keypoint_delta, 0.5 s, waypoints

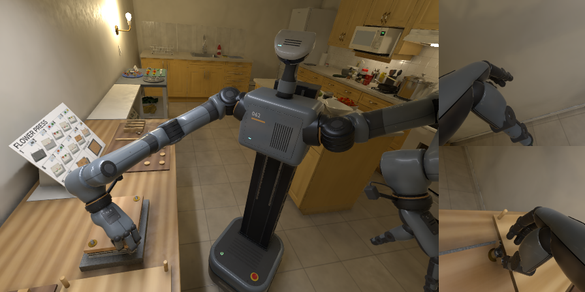R -233 586 371, 0 100 0, 83 0 -56, 31, tips 15 25 123, 26 73 125, 6 73 125, -13 40 66. L 445 433 250, 0 100 1, -42 -1 91, 96, tips 17 13 122, 29 -106 123, 6 -107 125, -18 -107 121. Camera 1548, 4 53 85, 100 -8 0

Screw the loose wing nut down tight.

R517501529495500500509499499t501494500i500500500m500500500r500500500 L498499500500501501499500501
